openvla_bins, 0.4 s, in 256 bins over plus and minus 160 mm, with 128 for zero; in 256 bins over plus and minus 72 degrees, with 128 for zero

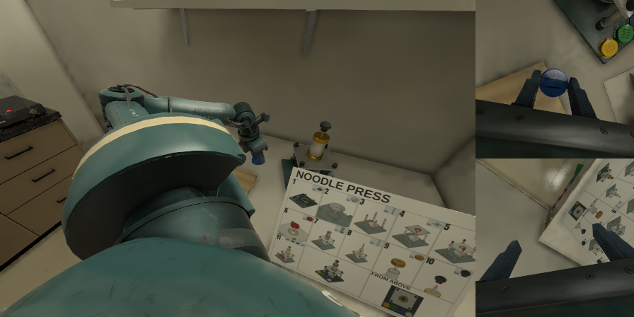R 382 181 140, 0 75 66, -40 -61 69, 110. L 78 -5 670, 30 59 75, 51 56 -65, 42. Base. Head 66 42. Camera 588, 0 -75 -66

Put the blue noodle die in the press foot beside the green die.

128 128 128 128 128 128 255 194 126 102 128 118 118 74 128 128 128 128 128
